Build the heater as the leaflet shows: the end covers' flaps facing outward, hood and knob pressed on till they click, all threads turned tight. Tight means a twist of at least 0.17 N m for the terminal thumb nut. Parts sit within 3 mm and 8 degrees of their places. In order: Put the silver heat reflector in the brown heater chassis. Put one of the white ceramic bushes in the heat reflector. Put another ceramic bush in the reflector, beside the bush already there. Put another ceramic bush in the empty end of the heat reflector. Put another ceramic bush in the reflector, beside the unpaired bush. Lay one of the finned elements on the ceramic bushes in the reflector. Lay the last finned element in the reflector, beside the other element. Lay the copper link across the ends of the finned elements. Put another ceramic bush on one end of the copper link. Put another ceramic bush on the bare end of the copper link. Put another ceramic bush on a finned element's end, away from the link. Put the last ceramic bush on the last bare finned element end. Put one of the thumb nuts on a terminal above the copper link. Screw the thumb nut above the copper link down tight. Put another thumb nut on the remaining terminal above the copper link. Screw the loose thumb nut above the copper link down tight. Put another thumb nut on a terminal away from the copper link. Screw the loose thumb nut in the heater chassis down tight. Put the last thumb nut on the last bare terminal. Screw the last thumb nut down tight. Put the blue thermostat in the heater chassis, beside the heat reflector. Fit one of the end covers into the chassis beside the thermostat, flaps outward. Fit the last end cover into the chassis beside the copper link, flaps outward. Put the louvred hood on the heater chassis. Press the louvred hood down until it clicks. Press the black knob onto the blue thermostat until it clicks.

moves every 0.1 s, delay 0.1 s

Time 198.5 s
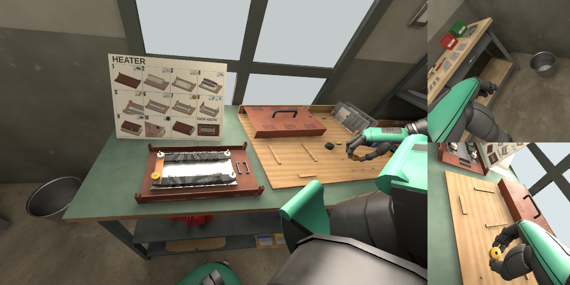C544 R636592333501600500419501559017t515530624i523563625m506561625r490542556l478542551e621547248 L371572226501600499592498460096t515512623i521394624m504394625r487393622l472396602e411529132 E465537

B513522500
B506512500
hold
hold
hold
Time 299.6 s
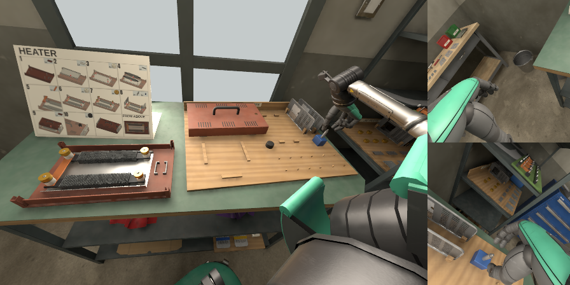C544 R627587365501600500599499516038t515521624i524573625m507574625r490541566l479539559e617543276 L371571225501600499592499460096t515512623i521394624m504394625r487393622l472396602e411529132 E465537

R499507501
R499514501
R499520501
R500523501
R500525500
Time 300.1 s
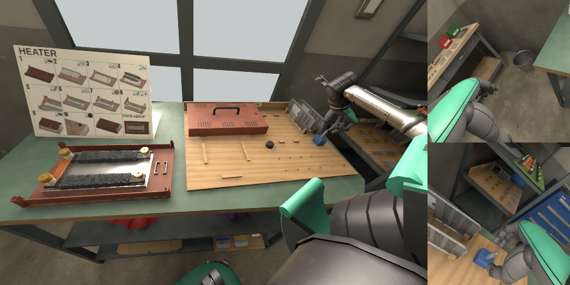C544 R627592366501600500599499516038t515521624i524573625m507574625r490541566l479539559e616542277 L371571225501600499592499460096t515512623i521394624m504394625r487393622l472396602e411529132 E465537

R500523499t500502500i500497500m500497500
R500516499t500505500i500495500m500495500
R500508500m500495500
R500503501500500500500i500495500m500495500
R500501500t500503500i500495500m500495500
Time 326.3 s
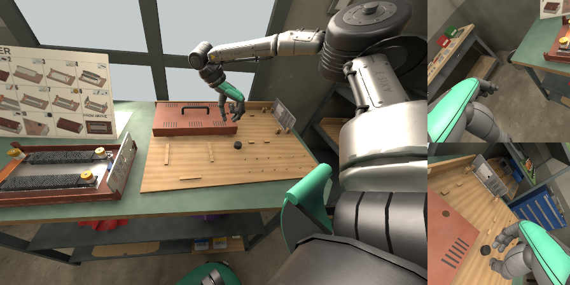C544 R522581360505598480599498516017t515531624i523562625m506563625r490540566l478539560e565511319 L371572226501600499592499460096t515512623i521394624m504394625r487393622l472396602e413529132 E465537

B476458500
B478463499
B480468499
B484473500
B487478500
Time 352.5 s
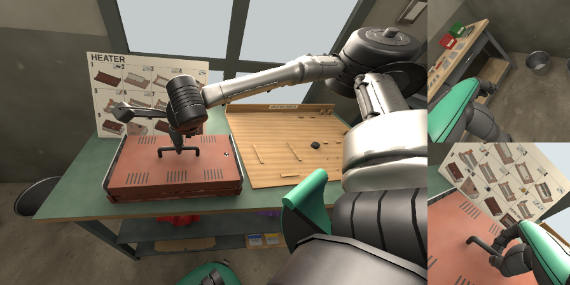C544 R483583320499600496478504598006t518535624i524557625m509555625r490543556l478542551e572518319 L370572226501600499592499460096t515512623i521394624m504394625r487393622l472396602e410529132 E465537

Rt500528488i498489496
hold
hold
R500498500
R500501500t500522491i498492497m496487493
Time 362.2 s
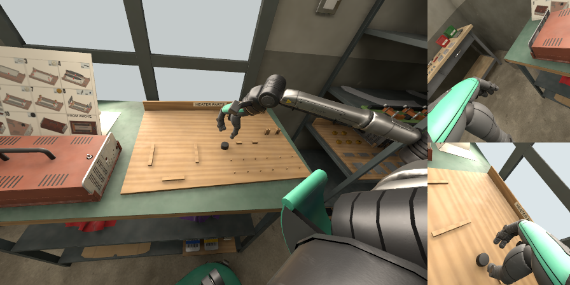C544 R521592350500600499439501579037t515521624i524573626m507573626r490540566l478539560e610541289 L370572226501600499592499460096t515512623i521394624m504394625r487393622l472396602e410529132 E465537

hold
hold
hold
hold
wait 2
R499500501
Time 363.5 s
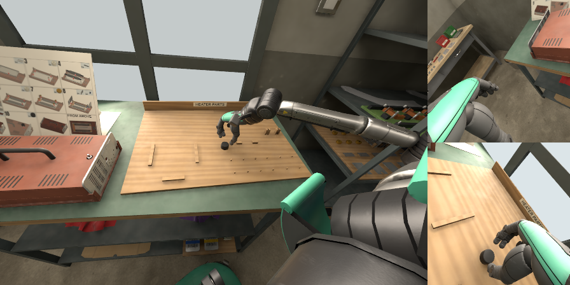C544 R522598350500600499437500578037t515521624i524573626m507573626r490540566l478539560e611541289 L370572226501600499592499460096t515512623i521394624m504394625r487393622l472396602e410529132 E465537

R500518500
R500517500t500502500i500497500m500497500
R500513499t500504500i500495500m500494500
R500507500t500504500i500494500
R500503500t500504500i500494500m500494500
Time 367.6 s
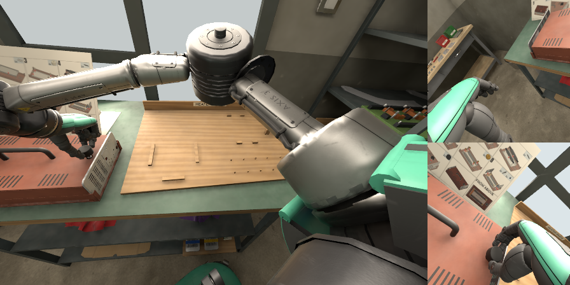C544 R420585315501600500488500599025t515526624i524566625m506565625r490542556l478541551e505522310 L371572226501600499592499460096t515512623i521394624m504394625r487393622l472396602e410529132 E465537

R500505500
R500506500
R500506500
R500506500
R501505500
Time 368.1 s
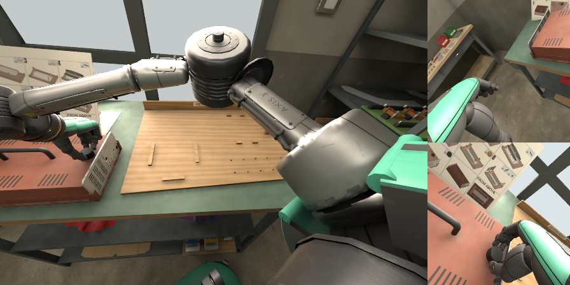C544 R420588315501600500488500599025t514526624i524566625m506565625r490543556l478542551e505523310 L371572226501600499592499460096t515512623i521394624m504394625r487393622l472396602e410529132 E465537

hold
hold
R500500500
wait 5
Rt503518495i498490498m500491497
Rt504529489i497485495m500486494r500500501l501499501
Rt505535485i497481493m499483492
Rt505536485i497480493m499482492l501500500
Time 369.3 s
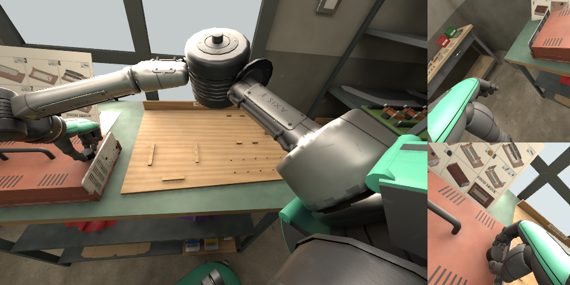C544 R420589315501600500488500599024t514527624i523566626m507565625r490543556l478542551e504524310 L371572226501600499592499460096t515512623i521394624m504394625r487393622l472396602e410529132 E465537

Rr500500499
hold
hold
R500503501
R500506500
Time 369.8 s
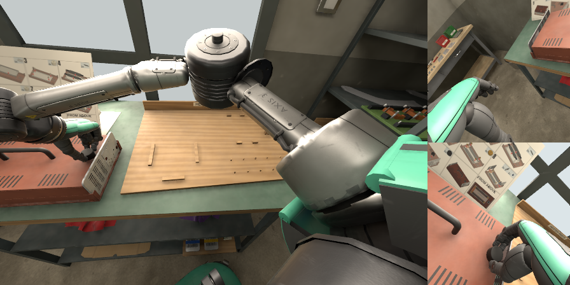C544 R420589315501600500488500599023t514527624i523565625m506565625r490543556l478542551e504524310 L371572226501600499592499460096t515512623i521394624m504394625r487393622l472396602e410529132 E465537

R501507500
R501509501500500500500
R500510501
hold
R501509500
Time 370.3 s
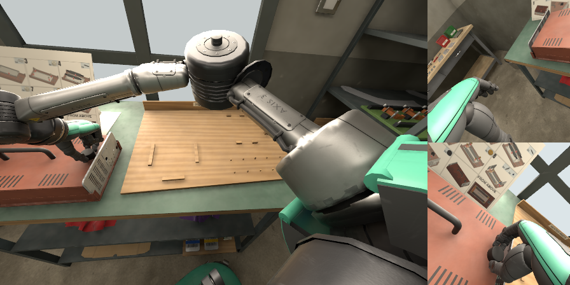C544 R419590316500600500488500599022t515527624i523564625m506564625r490543556l478542551e504524310 L370572226501600499592499460096t515512623i521394624m504394625r487393622l472396602e410529133 E465537

R501510500
hold
R500511500
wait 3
R501506500
R501501500t503528490i499486495m499487495
R500500500t501510498i500495499m500495499
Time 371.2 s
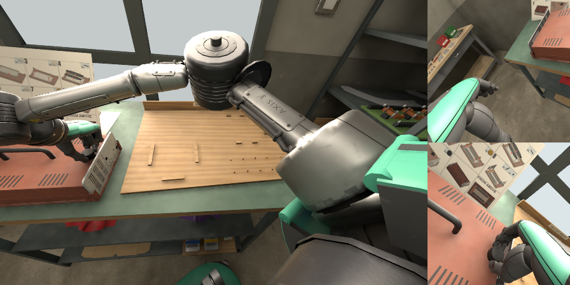C544 R419590316500600501488499599022t515527624i523564625m506564624r490543556l478542551e504524310 L370572226501600499592499460096t515512623i521394624m504394625r487393622l472396602e410529133 E465537

Rt500499500i499500500m500501500
Rt500499500i499501500
Rt500500499i499502500m500502500
Rt500499500i500502500m500502500
Rt500496500i500506500m500506500r500499501l500499501
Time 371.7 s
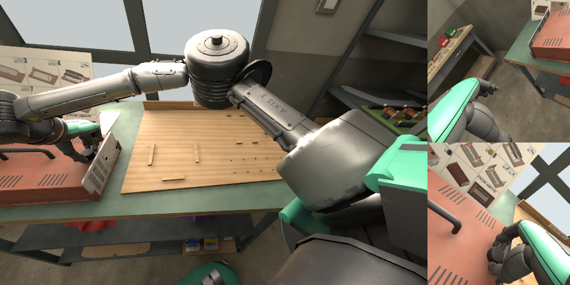C544 R420590315501600500488500599027t514523624i523566625m506566625r490543556l478542551e504524310 L371571226501600499592499460096t515512623i521394624m504394625r487393622l472396602e410529132 E465537

Rt500492500i500510500m500510500r500497503l500500503
Rt501495500i501508500m500507501r500498506l500499503
Ri501504500r500499504l501498506
Rr500500503
Rt500501500r500500502l500500503
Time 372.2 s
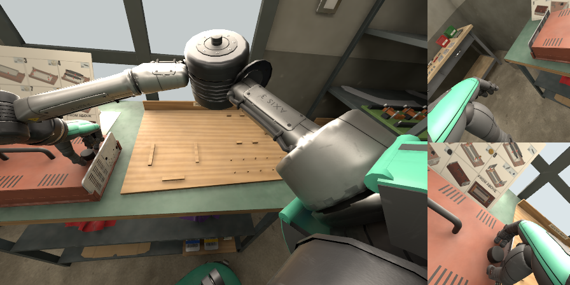C544 R420590315501600500488500599043t515517624i523576625m506575625r490540561l478541555e504524310 L371572226501600499592499460096t515512623i521394624m504394625r487393622l472396602e410529132 E465537

Rr500500502l500500502
R501500500r500500502l500500502
Rr500500502
R500498500m500499500r500500503
R500485500t500501500i500499500
R500470500t500497500i500503500m500503500
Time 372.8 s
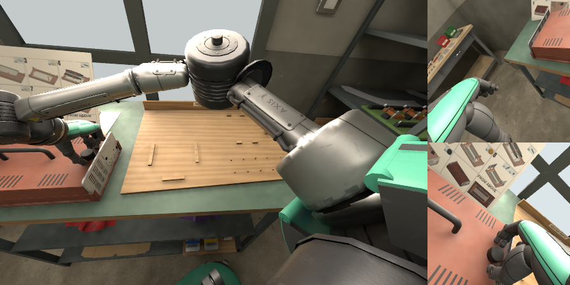C544 R420590315501600500488500599042t515518624i524576625m506575626r490540565l478539559e505524310 L371572226501600499592499460096t515512623i521394624m504394625r487393622l472396602e410529132 E465537

R501455498t500492500i500508500m500510500
R501446494t500486500i500514500m500515500
R501441486
R502445475
R503460459
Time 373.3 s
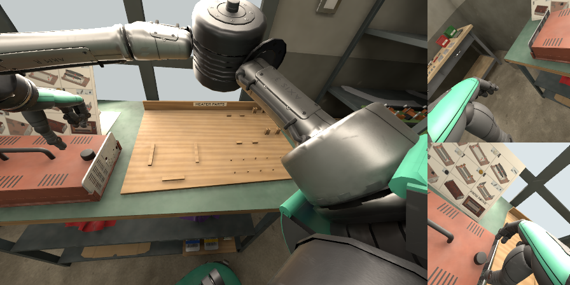C544 R420567312500600500488500599065t515507624i524587626m506587626r490540566l478539559e506513308 L371572226501600499592499460096t515512623i521394624m504394625r487393622l472396602e410529132 E465537

R504478446
R504491445e488487483
R504497452e488489483
R503500471
hold
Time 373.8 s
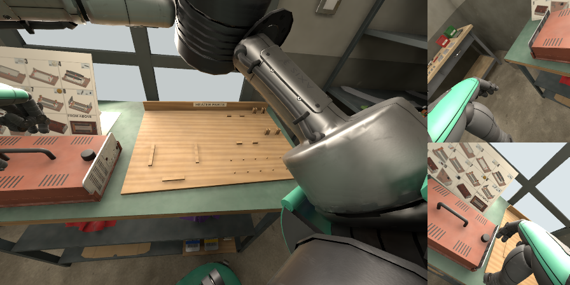C544 R422555288500600500488500599070t515504624i524589625m506589626r490540566l478539559e502505300 L370572226501600499592499460096t515512623i521394624m504394625r487393622l472396602e410529132 E465537

R500500500
hold
hold
hold
hold
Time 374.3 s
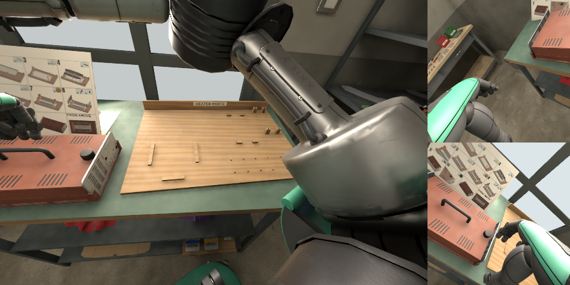C544 R422555285501600500488500599070t515504624i524589625m506589626r490540566l478539559e501504299 L371571226501600499592499460096t515512623i521394624m504394625r487393622l472396602e410529132 E465537

R500500499
hold
hold
hold
hold
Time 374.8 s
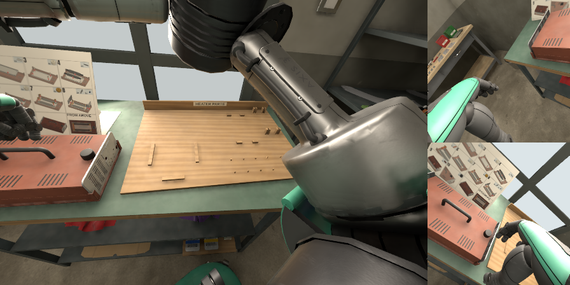C544 R422555285501600500488500599070t515504624i524589625m506589626r490540566l478539559e501504299 L371571226501600499592499460096t515512623i521394624m504394625r487393622l472396602e410529132 E465537

hold
hold
hold
hold
hold
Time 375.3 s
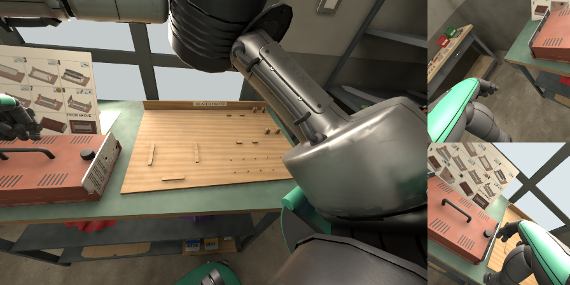C544 R422555285501600500488500599070t515504624i524589625m506589626r490540566l478539559e501504299 L371571226501600499592499460096t515512623i521394624m504394625r487393622l472396602e410529132 E465537

done
